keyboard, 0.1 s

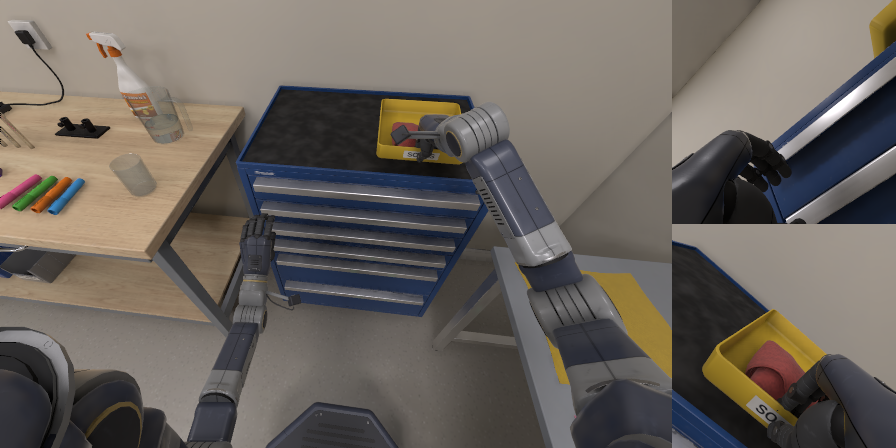R 197 388 537, 2 95 31, 2 -31 95, 0, tips 16 38 124, 22 50 126, 5 49 125, -12 49 120, -27 50 108. L -176 581 473, 5 20 98, -1 98 -20, 42, tips 15 -18 124, 21 -76 125, 4 -75 126, -13 -76 122, -28 -78 109. Base. Head 7 50. Camera 662, 0 77 64, 100 0 0

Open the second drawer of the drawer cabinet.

L> d1 f4 w13 e1
